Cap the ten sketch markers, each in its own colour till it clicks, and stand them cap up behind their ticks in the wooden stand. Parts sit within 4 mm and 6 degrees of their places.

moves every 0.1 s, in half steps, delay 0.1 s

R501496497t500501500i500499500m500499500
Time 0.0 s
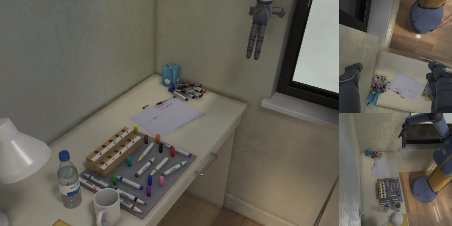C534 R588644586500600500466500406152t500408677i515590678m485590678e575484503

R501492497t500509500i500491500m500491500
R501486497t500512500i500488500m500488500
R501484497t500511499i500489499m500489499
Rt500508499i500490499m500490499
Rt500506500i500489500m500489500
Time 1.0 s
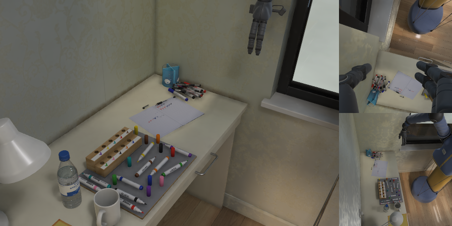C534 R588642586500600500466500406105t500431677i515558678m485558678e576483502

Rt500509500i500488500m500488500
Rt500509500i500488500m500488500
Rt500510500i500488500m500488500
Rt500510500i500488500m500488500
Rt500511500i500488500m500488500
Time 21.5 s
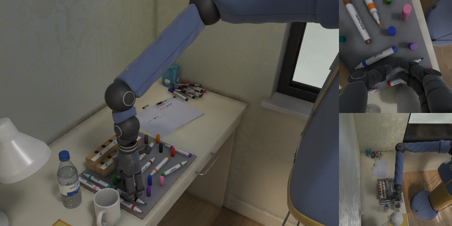C534 R468724461498600499551500414015t500480677i515517678m485519678e531590537

R507500510i500502500
R508498511i500501500e503492505
R508498511e504492507
R506496508e508502507
R505496504m500500499e507502505
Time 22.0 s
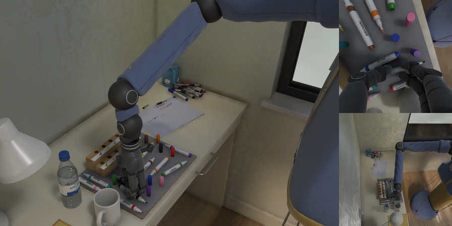C534 R469725464498600499551500414016t500480677i515518678m485519678e532589539

R503496501
R502492499
R501478497
R501466497
R502474499m500500501
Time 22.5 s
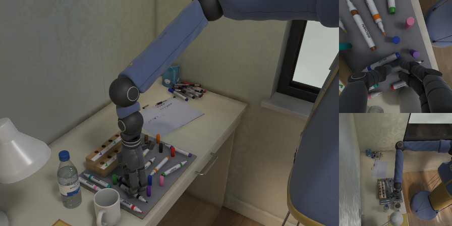C534 R470722464498600499551500414016t500480677i515518678m485519677e533587540

R501490497
hold
hold
R502490495502520499500t500501499m500499499
R505480493500542500500t500504499i500498500m500497499
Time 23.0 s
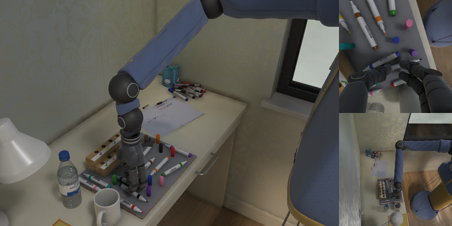C534 R470720464498600499549500413016t500480677i515518678m485519678e533586540

R511472483500562500500t500501500i500499500m500499500
R515468474499580498500i500499500e504514500
R515478469499586498500e502520495
R514496472502584499500e502530492
R510514481502568499500e504536491
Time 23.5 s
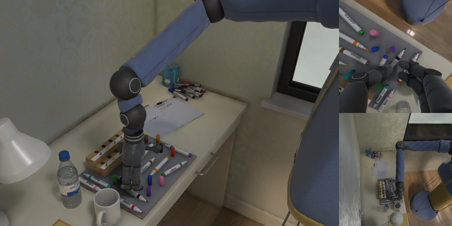C534 R473714459498600499483499401013t500482677i515517678m485518678e535589541

R505522488500548500500e506530494
R502516495500526500500e505518497
hold
hold
hold
R502506499500510500500
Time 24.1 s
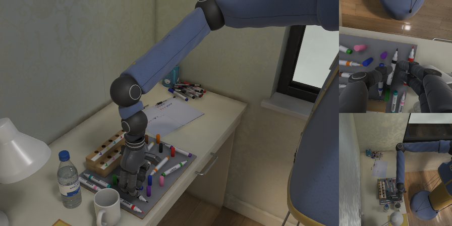C534 R474718457499600500454499411013t500482677i515517678m485518678e535595539

R503514501502520499500
R504518503502522499500
R503518501502522499500
R503522501
R502524499500504500500
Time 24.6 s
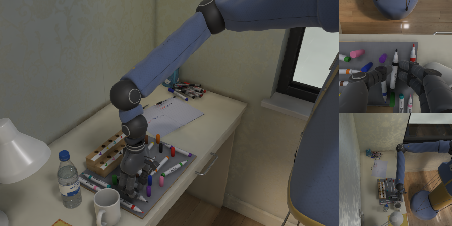C534 R474722458500600500440500420013t500482677i515517678m485518678e536599538

R501522497
R501516497
hold
R502504499t500504500i500496500m500496500
Rt500505500m500495500
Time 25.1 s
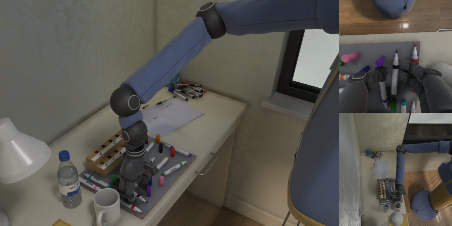C534 R474726458500600500439500421013t500482677i515517678m485517678e537602537

Ri500495500
Rt500501500i500499500m500499500
Rt500504498i500498499m500497499
Rt500506497i500497498m500496498
hold
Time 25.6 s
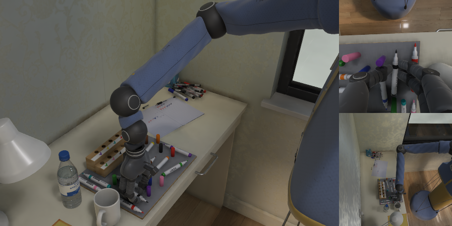C534 R474726458500600500439500421011t500482677i515515678m485516678e536602537

Rt500506498i500496499
Rm500496499
hold
hold
R502496499
R502488499
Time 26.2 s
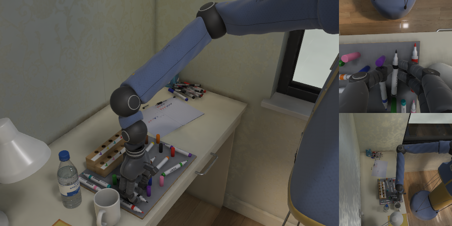C534 R474726458500600500439500421009t500483676i515515678m485515678e537602537

R502478499
R501472497e497482506
R502472495t500507498i500494498m500494498e491474505
R501476497e490472503
R499484498e495480503
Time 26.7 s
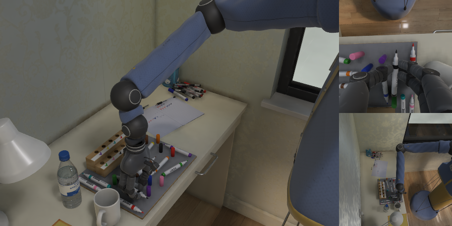C534 R474720458499600500439500421009t500484677i515515678m485515678e535596539

R501494497t500508497i500493497m500494498
hold
hold
R502488499496512509500
R503478501492524520500e552500542
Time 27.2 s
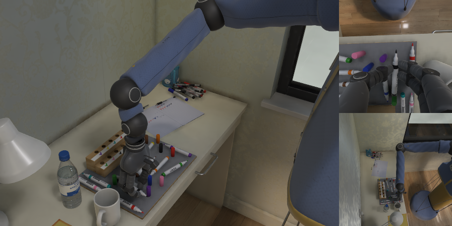C534 R474719458497600499436497423008t500484677i515514678m485515678e537596540

R504466507486540533500e582492565
R501458511479552541500
R499454519473558542500
R494454526468560542500
R489454531465560541500e661534559
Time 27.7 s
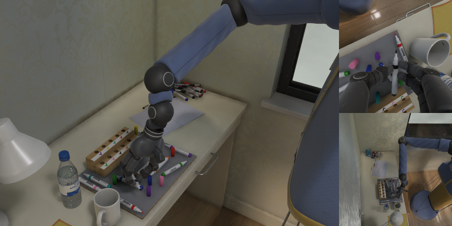C534 R473709461465593490416465459008t500484677i515514678m485515678e559597555

R486456537464558539500e656534546
R483460541462554539500e651538533
R483464545461552537500e641538522
R481466549458550536500e626538510
R478468552456550537500e611542500
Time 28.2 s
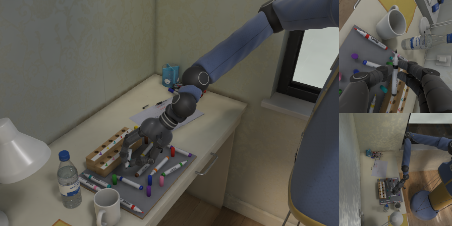C534 R468698473432572489427435520008t500484677i515514678m485515678e595606565

R476472558454548538500e596546492
R476474561452548537500e577550484
R475480559450548538500e559560475
R473484560449548541500e544568468
R472492558448546543500e528580458
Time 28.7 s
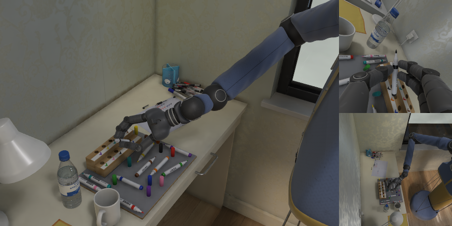C534 R460691489410544499470441575008t500484677i515514678m485515678e617617563

R474500553445546545500e515590447
R476512544442544549500e503608428
R480522535444544552500e490624410
R491528521455536547500e484616406
R498526508468526538500e483592418
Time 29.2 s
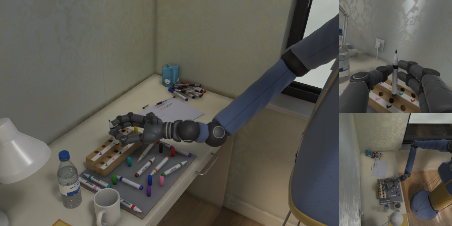C534 R453692503403510522520488597008t500484677i515514678m485515678e619642548

R501516502484516525500e486558444
R503508496
R501500497499504503500
hold
hold
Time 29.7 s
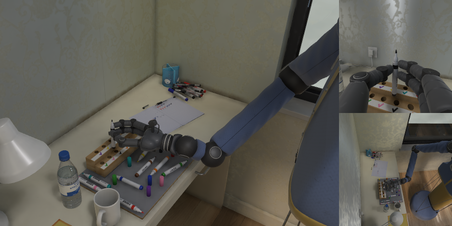C534 R453695504405499530530502595008t500484677i515514678m485515678e617654537

R504504503
R509514509499502498500
R510516506498500496500
R505510502
R502506499
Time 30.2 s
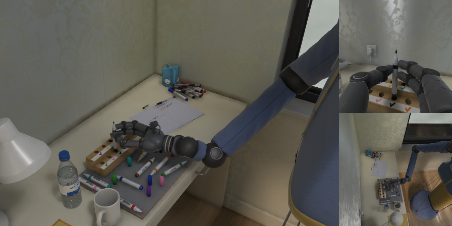C534 R455699506405501531531503595008t500484677i515514678m485515678e618654537

R500504496
hold
R501498497
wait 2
R501500497
R502502499501500497500
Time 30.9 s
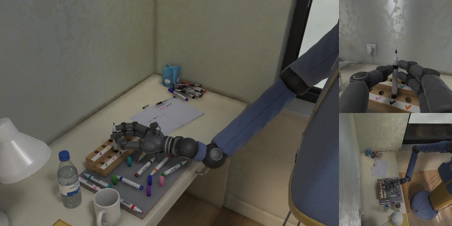C534 R455700506405501531531503595008t500484677i515514678m485515678e618655536

R502504499
R499506498
R501508497
R501506497
hold
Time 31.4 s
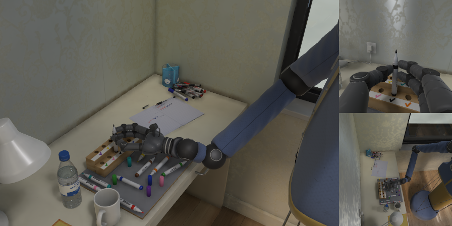C534 R455702506405502531531502595008t500484677i515514678m485515678e618655536

hold
hold
R501508497e496500500
R501520497e494504497
R501522497e496506493
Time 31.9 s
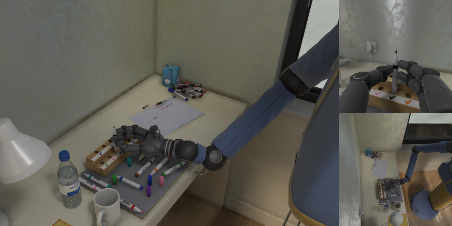C534 R455705506405502531531502595008t500484677i515514678m485515678e618656535

R501518497e498506492
R501512497e497504495
R501508497t500506498i500495499m500495499
Rt500502499i500498499m500498499
Rt500499500i500501500m500501500
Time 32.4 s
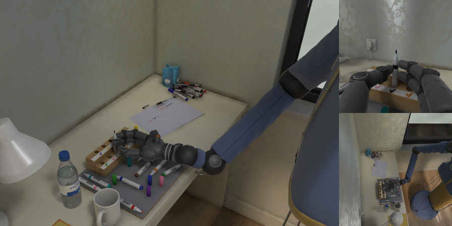C534 R455709506405502531531502595009t500484677i515515678m485515678e617657533

Rt500498500i500502500m500502500
Rt500498500i500503500m500503500
hold
Ri500501500m500501500
hold
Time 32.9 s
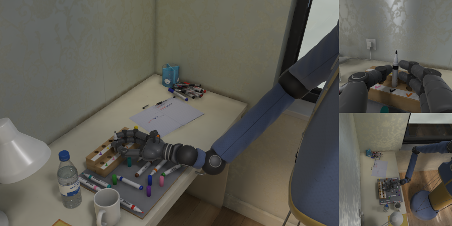C534 R455709506405502531531502595014t500481677i515518678m485518678e617657533

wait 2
R507496496504498495500t500499500i500501500
R517496493513494491500
R529494487528488480500
R541492478541482471500e526442557
R545490469552474465500e522426567
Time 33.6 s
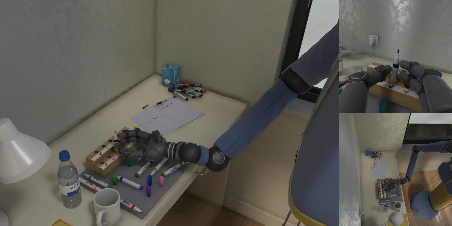C534 R459709504404509526524484596016t500480677i515519678m485518678e621650541

R543490461562468463500e521420568
R537488455564464463500e513420563
R531486452565460465500e505422556
R525484448566456467500e495424550
R518484445564454468500e485428544
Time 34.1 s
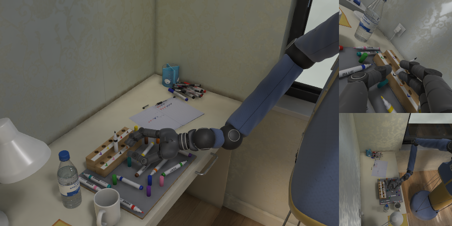C534 R468707494405529509488435575016t500480677i515519678m485518678e624634553

R511484444564452471500e473432539
R506486443564450471500e462436534
R503486442563448473500e451438531
R499486444561446474500e437438527
R496486446558444473500e423438521
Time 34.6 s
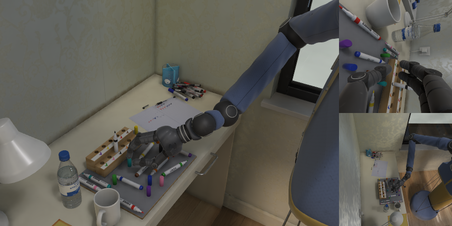C534 R472704479415552494448416511016t500480677i515519678m485518678e615618562

R492488447556444473500e411438516
R492490452552444474500e398438509
R490490456548442475500e385434500
R488492456547440473500e370432490
R486492457547438473500e356430477
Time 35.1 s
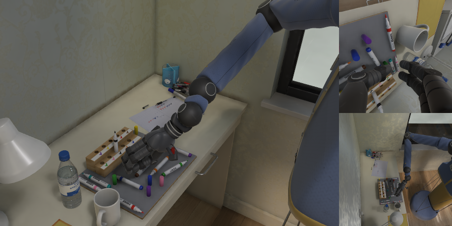C534 R470703465433574487445440442016t500480677i515519678m485518678e590604565

R486496462547432468500e347428464
R486498465546428467500e338420448
R486500469542426464500
R487502471538424461500
R488504477535422459500
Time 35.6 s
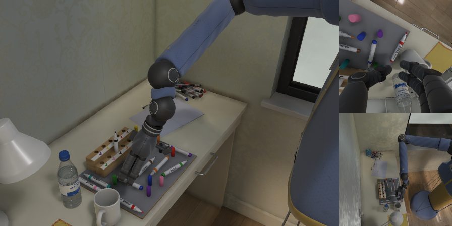C534 R468703455463592488489483402016t500480677i515519678m485518678e552585554

R489506483528426460500e370444406
R493504488521444466500e401456421
R496502493513464477500e435474442
R500500496507482487500e467492468
hold
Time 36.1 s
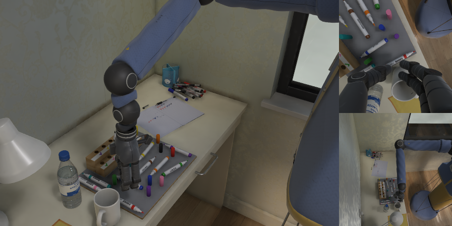C534 R466706452496600498544500410016t500480677i515519678m485518678e524573535

R501498497
hold
hold
R500498496500498500500
R500514496
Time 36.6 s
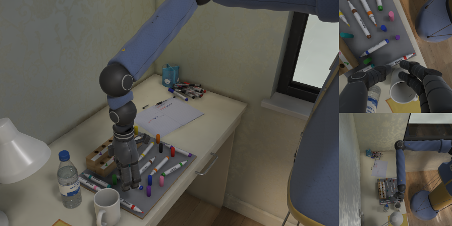C534 R466706452498600499547500412016t500480677i515519678m485518678e522572533

R500540496
R500558496
R501558497500500500500
R499546498500500500500
R502536499e498522492
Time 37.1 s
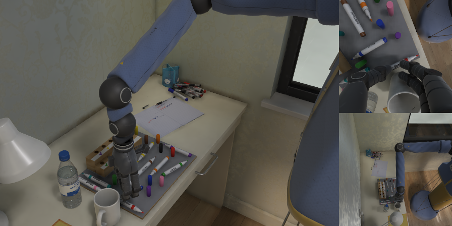C534 R466719451499600499547499412016t500480677i515519678m485518678e521582530

R502526499
R503516496
R502508499
R503504501
R505502504
